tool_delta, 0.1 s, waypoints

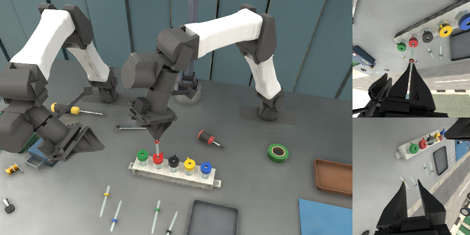R -206 560 465, 56 82 -14, 74 -57 -36, 32. L -49 546 490, -32 91 -26, 62 -1 -79, 6. Camera 707, 0 70 71, 100 0 0

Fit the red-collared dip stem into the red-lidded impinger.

R499500501500501502500 L498500503500499500494
